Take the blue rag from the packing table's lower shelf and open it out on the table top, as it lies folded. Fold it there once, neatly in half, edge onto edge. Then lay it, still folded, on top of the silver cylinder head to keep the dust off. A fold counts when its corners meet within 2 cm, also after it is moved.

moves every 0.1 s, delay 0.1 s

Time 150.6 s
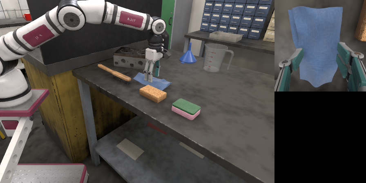C531 R521596452499600500436499423068e437520430

R499506501
R499503500
hold
R499498499
hold
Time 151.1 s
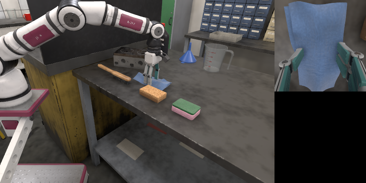C531 R521600452500600500436500423068e437521430

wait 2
R499499499
R499501499
R499502499
R499502500
R499503500
hold
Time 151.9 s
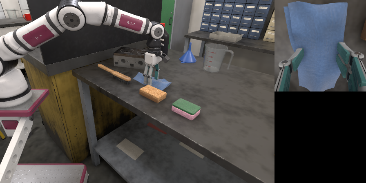C531 R521600452500600500436500423068e438521430

hold
hold
R499503500500500501490
R500503501500500501490
R501503502500500500490
R501503503500500500490
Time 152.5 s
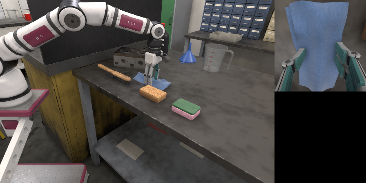C531 R521600453500600500436500423059e438522431

R502503504500500500490
R502504503500500500492
R502503503500500500490
R501503503500500501490
R502503503500500501490
